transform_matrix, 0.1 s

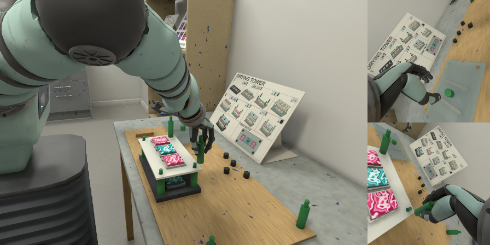R 482 -222 154, 0 0 -100, 92 39 0, 13, tips 13 26 104, 20 52 105, 5 52 105. L 593 183 132, 0 0 -100, -89 46 0, 37, tips 13 -15 104, 20 -64 105, 5 -64 105. Base. Camera 228 -714 450, 35 86 -37, 93 -37 3
right matrix: -0.390 0.921 0.001 0.482 0.921 0.390 -0.004 -0.222 -0.004 0.000 -1.000 0.154; gripper: 0.013; thumb: 0.013 0.026 0.104; index: 0.020 0.052 0.105; middle: 0.005 0.052 0.105
left matrix: -0.462 -0.887 0.003 0.593 -0.887 0.462 -0.001 0.183 -0.001 -0.003 -1.000 0.132; gripper: 0.037; thumb: 0.013 -0.015 0.104; index: 0.020 -0.064 0.105; middle: 0.005 -0.064 0.105
base: 0.000 0.000 0.000

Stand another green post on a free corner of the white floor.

right matrix: -0.390 0.921 -0.003 0.476 0.921 0.390 0.000 -0.204 0.001 -0.002 -1.000 0.150; gripper: 0.000; thumb: 0.014 0.037 0.101; index: 0.019 0.046 0.104; middle: 0.005 0.047 0.103
left matrix: -0.462 -0.887 0.003 0.593 -0.887 0.462 -0.001 0.184 -0.001 -0.003 -1.000 0.132; gripper: 0.036; thumb: 0.013 -0.014 0.104; index: 0.020 -0.063 0.105
